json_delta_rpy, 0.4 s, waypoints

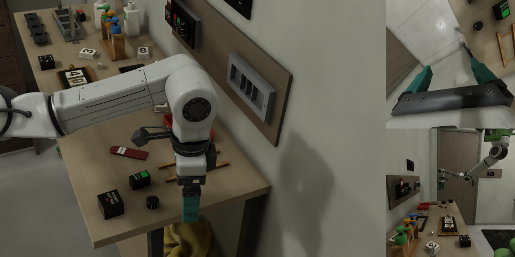R 920 -227 962, 2 -1 -100, 2 100 -1, 94. Base. Camera 838 -814 1590, 11 78 -62, 99 -10 5

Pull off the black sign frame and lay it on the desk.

{"arm": {"position": {"x": 1.4, "y": 4.9, "z": -1.4}, "rotation": {"roll": 0.1, "pitch": 0.1, "yaw": 0.4}}, "base": {"forward": 1.1, "left": 4.9, "turn_left": 0.1}}
